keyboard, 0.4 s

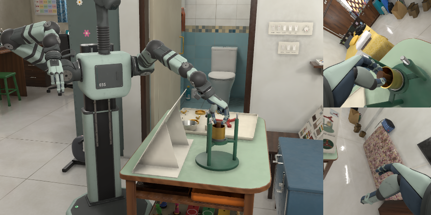R -410 336 1392, 1 100 0, 32 -1 -95, 74, tips 13 -4 105, 20 83 105, 5 83 105, -8 34 55. L 242 492 1425, -2 100 -1, -99 -2 16, 17, tips 12 -24 104, 20 -53 105, 5 -54 105, -9 -36 47. Base. Camera 678, 0 29 96, 100 0 0

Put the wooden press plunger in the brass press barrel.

L> f2 x1 thumb -1 17 5 index 1 -9 2 middle 0 -9 3
